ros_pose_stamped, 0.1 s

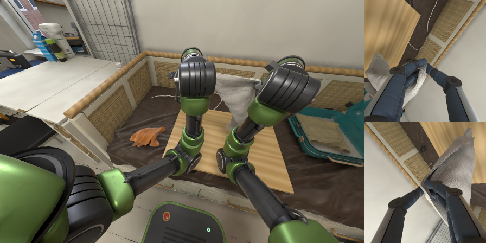R 572 -172 484, 77 -3 -64, -54 51 -68, 0, tips 0 -6 146, 12 7 147, -12 12 150. L 571 73 485, 77 -3 -64, 59 43 69, 0, tips 0 4 145, 12 -5 147, -12 -6 147. Base. Head 14 48. Camera 110 19 719, 65 16 -74, 24 -97 0
right_pose: {position: {x: 0.5718, y: -0.1717, z: 0.4845}, orientation: {x: -0.444, y: 0.788, z: -0.223, w: 0.364}}
right_gripper: {position: 0.0000}
right_thumb: {thumb_x: 0.0000, thumb_y: -0.0058, thumb_z: 0.1462}
right_index: {index_x: 0.0115, index_y: 0.0065, index_z: 0.1471}
right_middle: {middle_x: -0.0115, middle_y: 0.0124, middle_z: 0.1497}
left_pose: {position: {x: 0.5714, y: 0.0732, z: 0.4852}, orientation: {x: 0.489, y: 0.762, z: 0.217, w: 0.365}}
left_gripper: {position: 0.0000}
left_thumb: {thumb_x: 0.0000, thumb_y: 0.0043, thumb_z: 0.1455}
left_index: {index_x: 0.0115, index_y: -0.0045, index_z: 0.1471}
left_middle: {middle_x: -0.0115, middle_y: -0.0055, middle_z: 0.1466}
base: {forward: 0.0000, left: 0.0000, turn_left: 0.000}
head: {pan: 0.243, tilt: 0.836}

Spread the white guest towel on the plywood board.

right_pose: {position: {x: 0.5724, y: -0.1739, z: 0.4848}, orientation: {x: -0.444, y: 0.788, z: -0.225, w: 0.363}}
right_thumb: {thumb_x: 0.0000, thumb_y: 0.0021, thumb_z: 0.1429}
right_index: {index_x: 0.0115, index_y: 0.0002, index_z: 0.1449}
right_middle: {middle_x: -0.0115, middle_y: -0.0009, middle_z: 0.1446}
left_pose: {position: {x: 0.5716, y: 0.0760, z: 0.4853}, orientation: {x: 0.486, y: 0.764, z: 0.218, w: 0.364}}
left_thumb: {thumb_x: 0.0000, thumb_y: -0.0254, thumb_z: 0.1257}
left_index: {index_x: 0.0115, index_y: 0.0191, index_z: 0.1331}
left_middle: {middle_x: -0.0115, middle_y: 0.0178, middle_z: 0.1336}
base: {forward: 0.0001, left: -0.0001, turn_left: 0.000}
head: {pan: 0.241, tilt: 0.837}
